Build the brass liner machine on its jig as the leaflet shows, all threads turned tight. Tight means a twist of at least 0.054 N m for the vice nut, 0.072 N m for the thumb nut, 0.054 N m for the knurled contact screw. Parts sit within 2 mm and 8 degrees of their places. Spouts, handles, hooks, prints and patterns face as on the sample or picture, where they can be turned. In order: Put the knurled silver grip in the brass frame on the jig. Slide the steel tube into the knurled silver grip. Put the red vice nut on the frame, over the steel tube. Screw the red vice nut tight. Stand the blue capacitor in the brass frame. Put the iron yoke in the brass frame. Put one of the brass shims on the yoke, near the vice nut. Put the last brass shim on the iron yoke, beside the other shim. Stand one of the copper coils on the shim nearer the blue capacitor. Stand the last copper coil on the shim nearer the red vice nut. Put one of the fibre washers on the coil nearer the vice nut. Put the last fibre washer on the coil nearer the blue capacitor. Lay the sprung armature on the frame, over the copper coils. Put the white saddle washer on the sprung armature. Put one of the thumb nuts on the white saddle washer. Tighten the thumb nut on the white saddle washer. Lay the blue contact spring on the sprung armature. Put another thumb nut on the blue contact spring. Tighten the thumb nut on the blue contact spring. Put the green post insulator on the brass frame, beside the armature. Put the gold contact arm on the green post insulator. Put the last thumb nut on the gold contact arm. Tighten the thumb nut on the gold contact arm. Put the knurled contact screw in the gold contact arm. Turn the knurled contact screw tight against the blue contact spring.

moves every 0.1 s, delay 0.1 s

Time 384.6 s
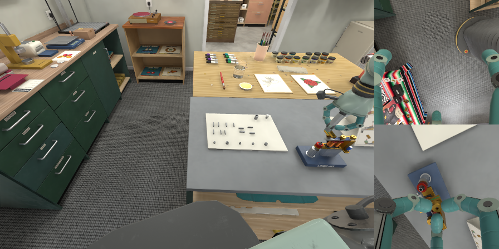C545 R629605348500600500577500564016t500484632i514508633m486508632e635541278 L370544271500600500595500530142t500582647i571459647m429459647e384490202 E482545

R500499498500432500500
R500498499500432500500
R500499498500432500500
R499499498500432499500
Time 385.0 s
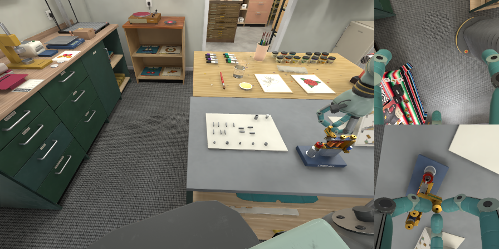C545 R629605348500600500496500600016t500484632i514508633m486508632e636544278 L370544271500600500595500530142t500582647i571459647m429459647e384490202 E482545

R499499498500432500500
R499498499500432500500
R500498498500432500500
R500498498500432500500
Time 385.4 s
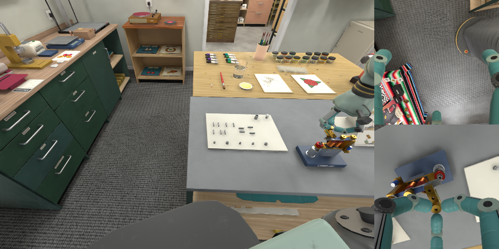C545 R629605348500600500432500573016t500484632i514508633m486508632e636545278 L370544271500600500595500530142t500582647i571459647m429459647e384490202 E482545

R500499498500432500500
R500498499500433500500
R500499499500433500500
R500499499500432499500
